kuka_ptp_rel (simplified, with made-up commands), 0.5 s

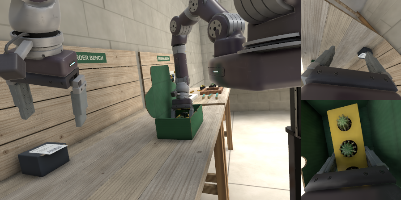R joints 53 41 52 87 53 25 0, 264 -332 26, 11 41 -90, 96 -27 0, 78. L joints 24 14 47 78 40 42 -141, 487 274 245, 27 -35 -90, 96 10 26, 94. Torso joints 858. Base. Camera 241 598 301, 17 -97 -15, -98 -15 -13

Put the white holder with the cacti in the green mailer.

R: PTP_REL {A1 0.02, A2 -0.71, A3 -0.38, A4 0.88, A5 -0.58, A6 0.05, A7 0.62}
R: GRIP(93.0)
